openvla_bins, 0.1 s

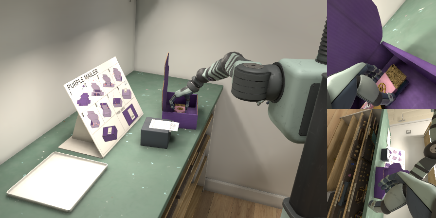R 443 -29 1504, -34 49 80, -91 3 -41, 39, tips 13 13 104, 18 65 105, 4 65 105, -11 66 102. L 80 -9 1659, -7 91 41, 99 9 -5, 47, tips 13 -9 105, 17 -69 105, 4 -69 105, -10 -69 102. Base. Camera 699, 7 -91 -41

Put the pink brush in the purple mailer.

128 128 128 128 128 128 126 128 128 128 128 128 128 128 128 128 128 128 128 128 128 128 128 128 128 103 127 130 128 128 127 129 128 127 129 128 128 128 128 128 128
